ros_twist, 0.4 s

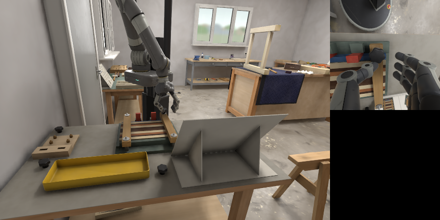R 168 384 963, -12 12 -99, -77 61 16, 43, tips 0 -31 174, 30 35 178, 0 36 178, -30 35 178. Base. Camera 908 1037 1353, -69 -62 -37, -68 73 3

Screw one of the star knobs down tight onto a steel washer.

twist: {linear: {x: 0.002, y: -0.047, z: -0.009}, angular: {x: -0.16, y: -0.21, z: 0.11}}
gripper: {position: 0.056}
thumb: {thumb_x: 0.000, thumb_y: -0.010, thumb_z: 0.002}
index: {index_x: 0.000, index_y: 0.000, index_z: 0.000}
middle: {middle_x: 0.000, middle_y: 0.000, middle_z: 0.000}
ring: {ring_x: 0.000, ring_y: 0.000, ring_z: 0.000}
cmd_vel: {linear: {x: 0.000, y: 0.000}, angular: {z: 0.000}}
